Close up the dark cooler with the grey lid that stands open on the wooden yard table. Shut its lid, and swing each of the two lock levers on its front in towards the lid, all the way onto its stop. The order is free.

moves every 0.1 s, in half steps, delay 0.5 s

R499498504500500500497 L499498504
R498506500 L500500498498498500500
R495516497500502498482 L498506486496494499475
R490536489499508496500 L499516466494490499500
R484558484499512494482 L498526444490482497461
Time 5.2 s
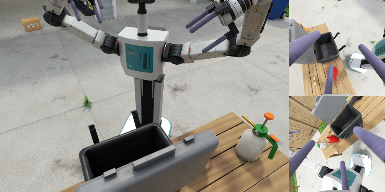C541 R444572466536567435411504454116e362595551 L543572411421560491477484596116e621609474

R478576477499514492500 L499534423483476496500
R478588473501514492480 L498538413481474495460
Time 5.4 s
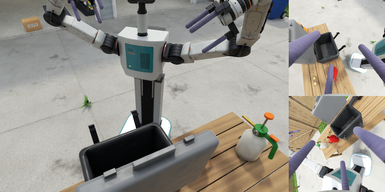C541 R444572466536567435411504454116e362595551 L543572411421560491477484596116e621609474

R477594469501516490500 L501540409481470493470
R477594469499516490481 L503542407482470490460
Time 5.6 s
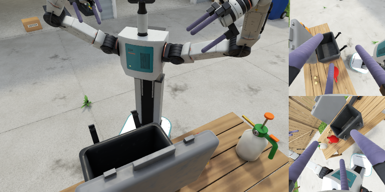C541 R444575465536566434411504456098e362596551 L543573409421560488474486596091e621609474

R478594471499516492500 L503540407482470490469
R478594471499516492482 L503538407482470488500
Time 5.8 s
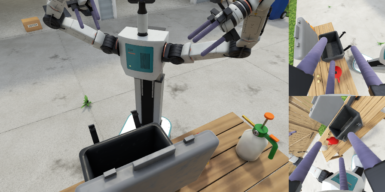C541 R442580463534566433409506459082e359600552 L544576403422560482469489594075e622611473

R478594471499516490500 L504538404482468486500
R478594471499516490481 L504536404484468486500
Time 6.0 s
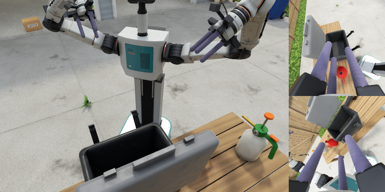C541 R440593459532564431407510465062e356605554 L543581391427560468458498591032e622612473

R478594471499516490500 L505534406486470486500
R479594469499516490487 L505534406488470484500
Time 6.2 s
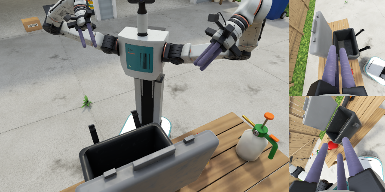C541 R437603455530563428405513471045e353611555 L544586380434561456448505585008e622614472

R479594469499516490500 L505534406489468481500
R479594469499516492500 L507530406489468481500
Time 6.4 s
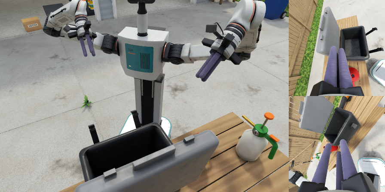C541 R435614451528562426404516477028e351616557 L544590370442560445439512578008e621614470

R480594471499518492500 L506528404491470481500
R482592470497518490500 L507524406493470481500
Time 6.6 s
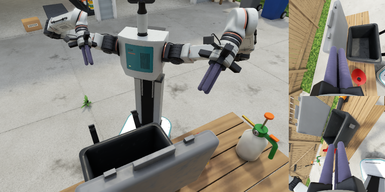C541 R432625448526560424404520483011e349621558 L545595359452560436432520570008e619613468

R484588470497514490500 L508522412493470481500
R484580474499512492500e495530480 L505516422495474482500
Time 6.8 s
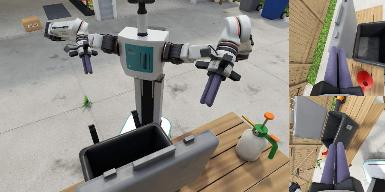C541 R430635444524559423404524488009e348625559 L546599349463560429426527562008e616611466

R489562481499510494500 L506510441496480486500
R494538489497508496500 L505504463497486492500
